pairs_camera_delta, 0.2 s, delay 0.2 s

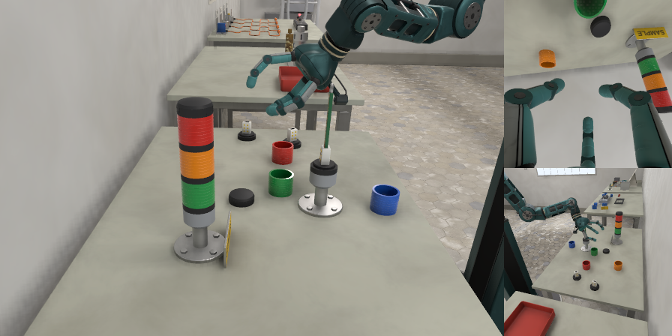R 32 -132 840, -79 61 9, -22 -15 -96, 66, tips 0 -48 153, 24 14 152, -42 24 152. Base. Camera 424, 2 -91 -42

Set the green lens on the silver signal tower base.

position x=-13 y=+8 z=+21 rotation rx=-23.4 ry=+18.4 rz=+11.0 grip=+1 thumb thumb_x=+0 thumb_y=+0 thumb_z=+0 index index_x=+0 index_y=+0 index_z=+0 middle middle_x=+0 middle_y=+0 middle_z=+0 | base forward=+0 left=+0 turn_left=+0.0
